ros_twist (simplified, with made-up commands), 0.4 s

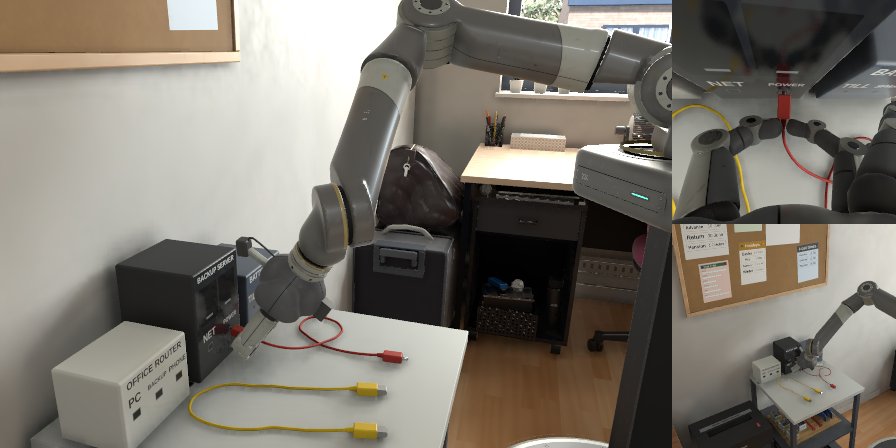R 707 -32 32, 42 -38 -82, -57 -82 9, 4, tips 0 -14 157, 30 125 157, 0 13 160, -30 125 157. Base. Camera 741 754 468, -19 -93 -30, -98 20 1

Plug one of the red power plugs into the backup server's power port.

twist: {linear: {x: -0.028, y: 0.017, z: 0.002}, angular: {x: 0.00, y: 0.00, z: 0.00}}
gripper: {position: 0.006}
thumb: {thumb_x: 0.000, thumb_y: -0.003, thumb_z: 0.000}
index: {index_x: 0.000, index_y: 0.000, index_z: 0.000}
middle: {middle_x: 0.000, middle_y: 0.000, middle_z: 0.000}
ring: {ring_x: 0.000, ring_y: 0.000, ring_z: 0.000}
cmd_vel: {linear: {x: 0.001, y: 0.000}, angular: {z: -0.005}}
